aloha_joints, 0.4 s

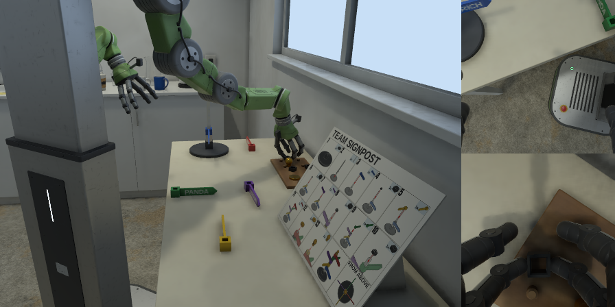R joints 18 14 29 39 19 -74 114, 618 -378 34, 31 -12 -94, -36 -93 0, 33, tips 19 -25 147, 18 24 147, -18 18 147, -18 -17 147. L joints 4 -53 55 119 93 -147 82, 301 86 254, 13 -50 -86, -98 -21 -3, 126, tips 18 74 147, 18 -74 147, -18 -74 147, -18 74 147. Torso joints 780. Base. Camera -703 -805 538, 83 44 -34, 47 -88 0
[0.074, -0.918, 0.967, 2.084, 1.616, -2.567, 1.435, 1.00, 0.018, 0.074, 0.147, 0.018, -0.074, 0.147, -0.018, -0.074, 0.147, -0.018, 0.074, 0.147, 0.315, 0.252, 0.510, 0.679, 0.337, -1.290, 1.993, 0.26, 0.019, -0.025, 0.147, 0.018, 0.024, 0.147, -0.018, 0.018, 0.147, -0.018, -0.017, 0.147, 0.780, 0.000, 0.000, 0.000]

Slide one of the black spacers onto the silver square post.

[0.075, -0.920, 0.967, 2.086, 1.616, -2.567, 1.434, 1.00, 0.018, 0.074, 0.147, 0.018, -0.074, 0.147, -0.018, -0.074, 0.147, -0.018, 0.074, 0.147, 0.293, 0.087, 0.731, 0.826, 0.464, -1.530, 1.959, 0.26, 0.019, -0.024, 0.147, 0.018, 0.024, 0.147, -0.018, 0.014, 0.146, -0.018, -0.014, 0.146, 0.780, 0.000, 0.000, 0.000]
